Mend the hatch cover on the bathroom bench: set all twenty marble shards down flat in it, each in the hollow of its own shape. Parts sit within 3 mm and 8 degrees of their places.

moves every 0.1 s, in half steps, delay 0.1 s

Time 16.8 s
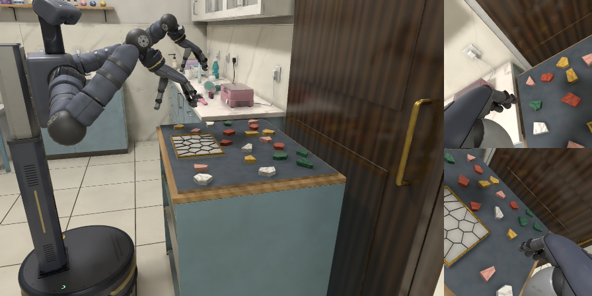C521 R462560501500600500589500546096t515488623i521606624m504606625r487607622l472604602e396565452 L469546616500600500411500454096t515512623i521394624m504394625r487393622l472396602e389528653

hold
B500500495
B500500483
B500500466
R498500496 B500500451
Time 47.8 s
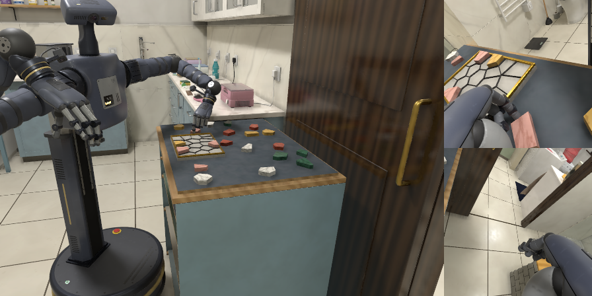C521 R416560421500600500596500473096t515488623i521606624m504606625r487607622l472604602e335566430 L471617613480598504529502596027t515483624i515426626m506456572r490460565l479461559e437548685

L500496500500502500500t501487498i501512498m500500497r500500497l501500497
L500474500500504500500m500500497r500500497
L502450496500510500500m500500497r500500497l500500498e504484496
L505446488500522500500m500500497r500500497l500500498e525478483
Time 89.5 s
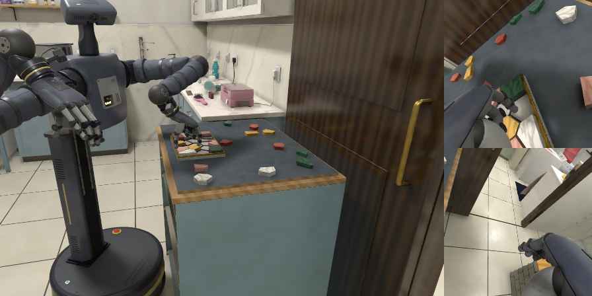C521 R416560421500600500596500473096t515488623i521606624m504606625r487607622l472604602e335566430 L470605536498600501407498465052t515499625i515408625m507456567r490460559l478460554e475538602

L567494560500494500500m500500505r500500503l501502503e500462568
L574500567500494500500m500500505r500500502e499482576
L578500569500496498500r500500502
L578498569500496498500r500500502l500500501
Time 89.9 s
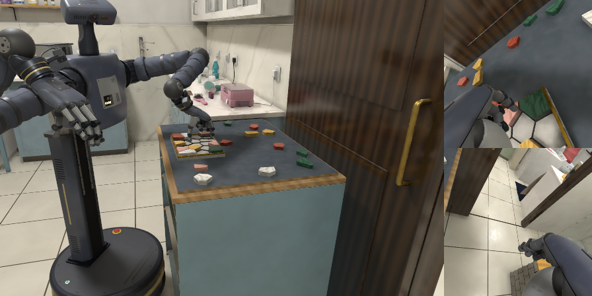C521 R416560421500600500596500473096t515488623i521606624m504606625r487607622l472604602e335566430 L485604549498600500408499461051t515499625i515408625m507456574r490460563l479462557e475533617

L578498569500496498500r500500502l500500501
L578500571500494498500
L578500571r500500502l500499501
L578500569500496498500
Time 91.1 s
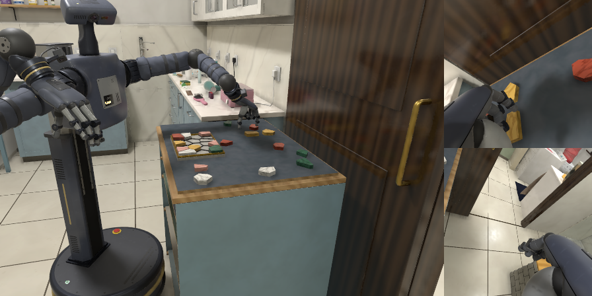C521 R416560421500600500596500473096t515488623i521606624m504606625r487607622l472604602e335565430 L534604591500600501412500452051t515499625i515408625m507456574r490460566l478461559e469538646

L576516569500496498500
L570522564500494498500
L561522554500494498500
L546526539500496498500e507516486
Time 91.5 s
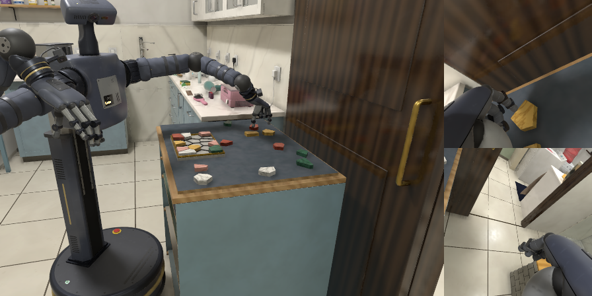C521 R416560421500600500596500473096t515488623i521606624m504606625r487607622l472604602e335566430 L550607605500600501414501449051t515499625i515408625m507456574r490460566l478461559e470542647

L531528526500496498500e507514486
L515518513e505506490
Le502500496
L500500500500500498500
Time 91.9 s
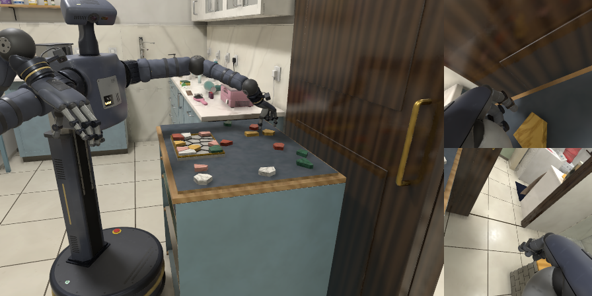C521 R416560421500600500596500473096t515488623i521606624m504606625r487607622l472604602e335566430 L557612612501600501415501447051t515499625i515408625m507456574r490460566l478461559e471545644

hold
hold
L500516498t500497500i500504500
L500530498t500496500
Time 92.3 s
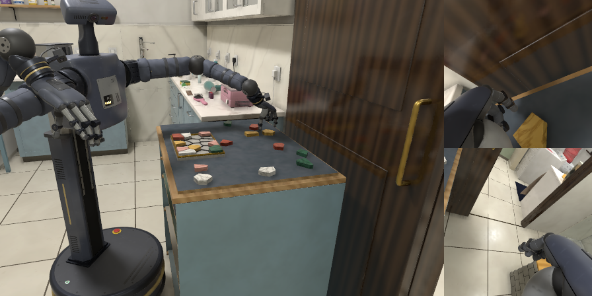C521 R416560421500600500596500473096t515488623i521606624m504606625r487607622l472604602e335566430 L557612612502600501415502447051t515499625i515408625m507456574r490460566l478461559e471544644

L500528498t500496500i500505500
L500514498t500496500i500505500
Lt500496500i500505500
Lt500496500i500505500
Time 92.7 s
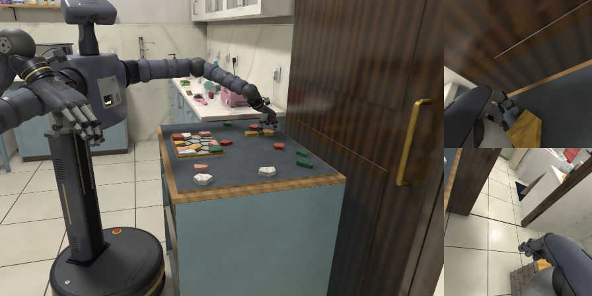C521 R416560421500600500596500473096t515488623i521606624m504606625r487607622l472604602e335566430 L557617611502600501415502447044t515494625i515414625m507456574r490460566l478461559e471547643

L500500500t500496500i500505500
Lt500496500i500505500
Li500505500
Lt500497500i500505500
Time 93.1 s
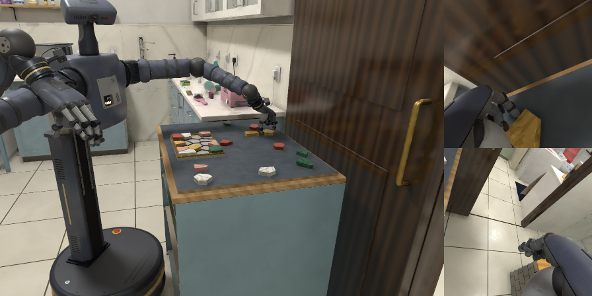C521 R416560421500600500596500473096t515488623i521606624m504606625r487607622l472604602e335566430 L557617611502600501415502447037t515490625i515420625m507456574r490460566l478461559e471547643

Lt500497500i500505500
Lt500496500i500505500
Lt500496500i500501500
Lt500497500i500503500
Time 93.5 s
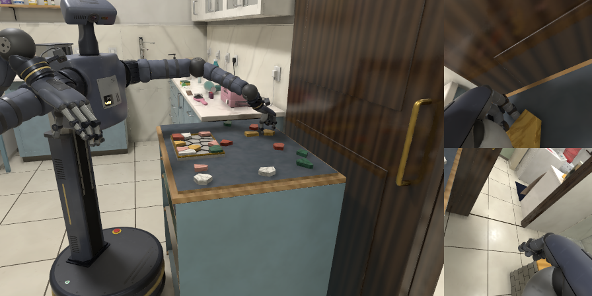C521 R416560421500600500596500473096t515488623i521606624m504606625r487607622l472604602e335566430 L557617611502600501415502447031t515486625i515424626m507456574r490460566l478461559e471547643

Lt501493499i501507499m500500498r500499498l501500499
Lt501489499i501512498m500500497r500500497l501500497
Li501512498m500500497
L500494500t500488499i501513498m500500497r500500497
L498472498500504500500m500500497r500500497l500500498
L492450494500508500500m500500497l501500498
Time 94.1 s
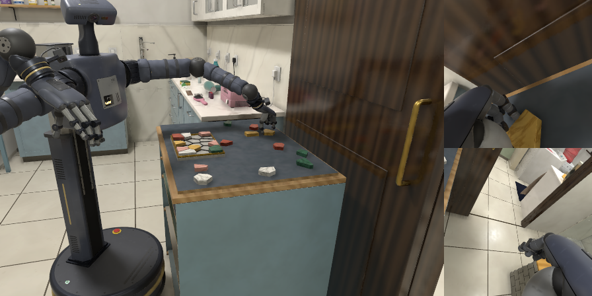C521 R416560421500600500596500473096t515488623i521606624m504606625r487607622l472604602e335566430 L557615611502600501415502448029t515486625i515426625m507456570r491460562l479461556e471546644

L477444481500520500500t501487498m500500497r499500497l501499498
L460452466500530500500m500500497l500499498
L445466447500536500500m500500497r500500497l500500498
L434478434500538500500m500500497r500499497l500500498e482478529
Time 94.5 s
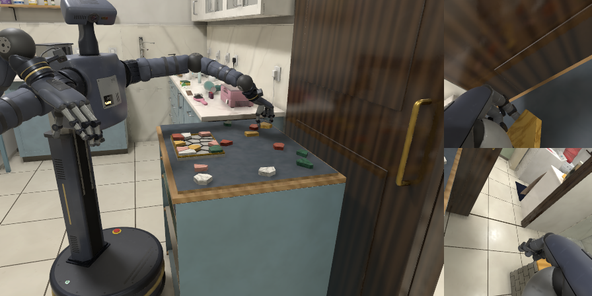C521 R416560421500600500596500473096t515488623i521606624m504606625r487607622l472604602e335565430 L551606606502600501408502462029t515485624i515426626m507456567r490460560l479460554e469542649

L424488427500536500500e487484521
L420494423500536500500m500499498l500499499e491490513
L418500423500536502500e496494506
L420500423500536502500m500499498r500499499l500499499e498494502
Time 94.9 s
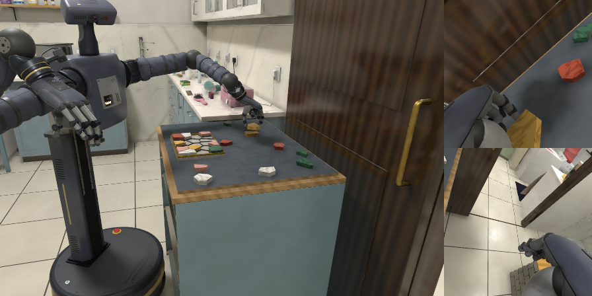C521 R416560421500600500596500473096t515488623i521606624m504606625r487607622l472604602e335566430 L535604590503600500401503488029t515485624i515426626m507456564r490459557l479460552e466539654

L420500423500536502500e500492498
L419500421500536500500e505494490
L419500421500536500500r499498499l500499499e507496488
L419500421500538502500e509494483
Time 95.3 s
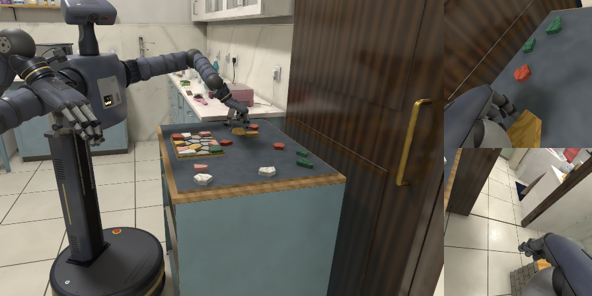C521 R416560421500600500596500473096t515488623i521606624m504606625r487607622l472604602e335566430 L518604574503600500401503515030t515485624i515426626m507455562r490458556l478459551e466538653

L420500423500538502500e511494477
L420500423500536500500e514494471
L421500421498536500500e516496463
L421500421498536502500
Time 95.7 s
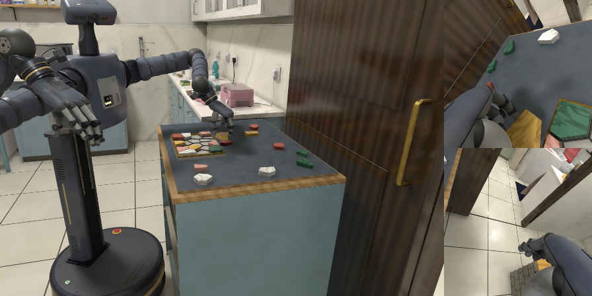C521 R416560421500600500596500473096t515488623i521606624m504606625r487607622l472604602e335566430 L500604557503600500409502541030t515485624i515426626m507455562r490457556l478458551e469536647

L428506430500536502500
L439514442500540500500
L464512466500554500500e500492494
L487504491500570502500e489478519
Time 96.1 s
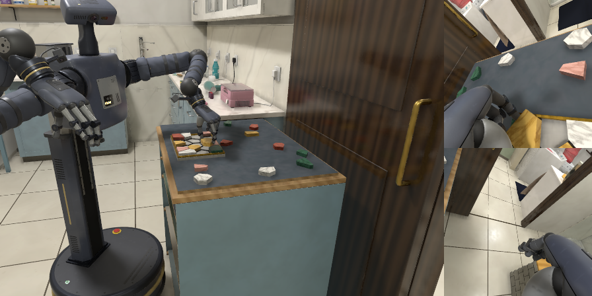C521 R416560421500600500596500473096t515488623i521606624m504606625r487607622l472604602e335566430 L486606543502600499425502566030t515485624i515426626m507455562r490457556l478458551e472537639

L500498504500576502500e486478525
L504498504498570500500
L504498500498562500500
L504498500500560500500
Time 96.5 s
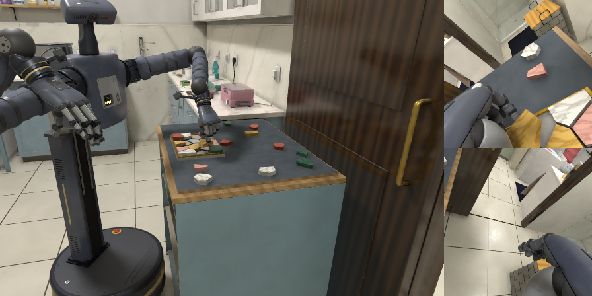C521 R416560421500600500596500473096t515488623i521606624m504606625r487607622l472604602e335565430 L485606543501600499467501594030t515485624i515426626m507455562r490457556l478458551e470533642

L496506494500556500500
L483518485498546500500
L479522483498530500500
L489512489
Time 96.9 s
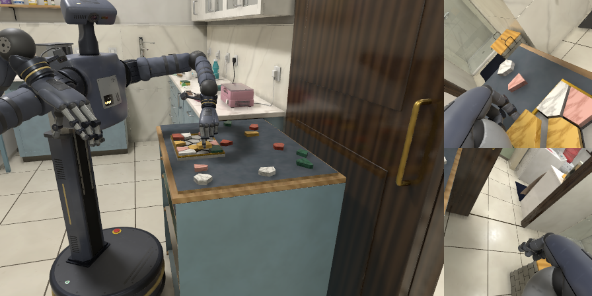C521 R416560421500600500596500473096t515488623i521606624m504606625r487607622l472604602e335565430 L483609541500600498503502600030t515485624i515426626m507455562r490457556l478458551e471539642

hold
hold
hold
hold
L502510502498500502500
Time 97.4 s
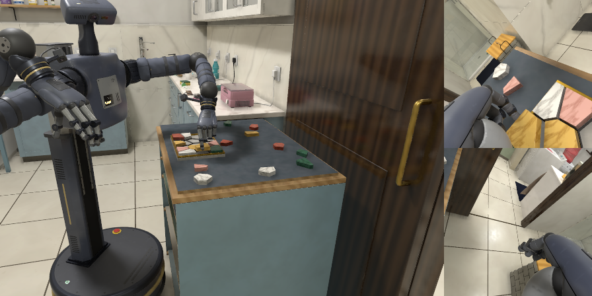C521 R416560421500600500596500473096t515488623i521606624m504606625r487607622l472604602e335565430 L482609540500600498506502600030t515485624i515426626m507455562r490457556l478458551e472541640

L502520502498500504500
L502524502496500504500
L502518500496500504500
L502510502
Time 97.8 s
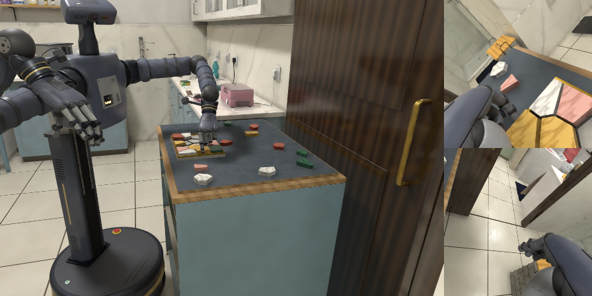C521 R416560421500600500596500473096t515488623i521606624m504606625r487607622l472604602e335565430 L483613540498600496506504600030t515485624i515426626m507455562r490457556l478458551e472544641

hold
hold
hold
hold
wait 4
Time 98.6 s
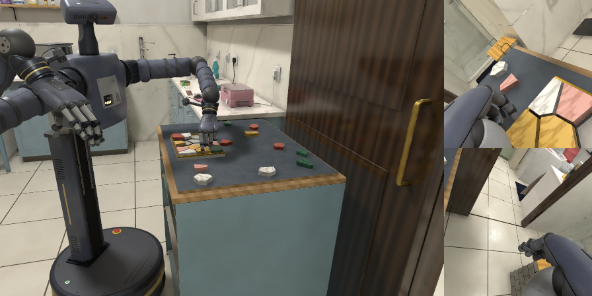C521 R416560421500600500596500473096t515488623i521606624m504606625r487607622l472604602e335565430 L483614540497600495506505600030t515485624i515426626m507455562r490457556l478458551e472546641

hold
hold
Lt500488499
hold
hold
L500502500
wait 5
Lt500492499i501508499
L498502498t500498500i500502500
L498500498t500501500i500499500
L500496500t500502500i500497500
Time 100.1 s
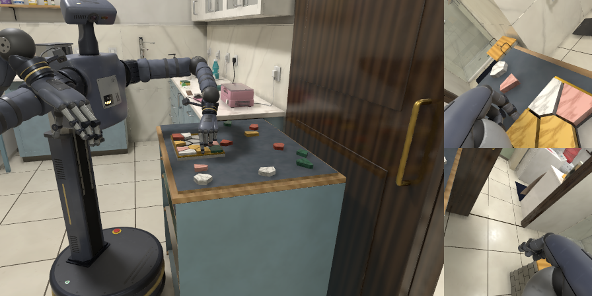C521 R416560421500600500596500473096t515488623i521606624m504606625r487607622l472604602e335565430 L483614540497600495506505600031t515486624i515426626m507455562r490457556l478458551e472545641

L500474502t500503500i500497500
L498450506t500505500i500493500m500500501r500501501l500500501
L489450517i500492500m500501505r500502504l500502504
L480464531502500498500t500502500m500501508l501503504
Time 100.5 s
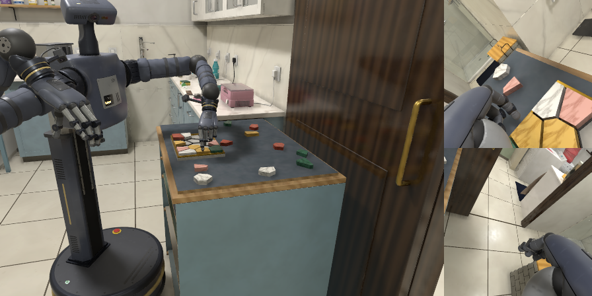C521 R416560421500600500596500473096t515488623i521606624m504606625r487607622l472604602e335565430 L483609541497600495506505600036t515489625i515422626m507455562r490457556l478458551e472543642

L473484544m500501508r500501506l501501503
L469492554502500500500t500499500m500500506l501502503
L464478562502500500500m500500504l501502503e464482562
L460454566r500500502
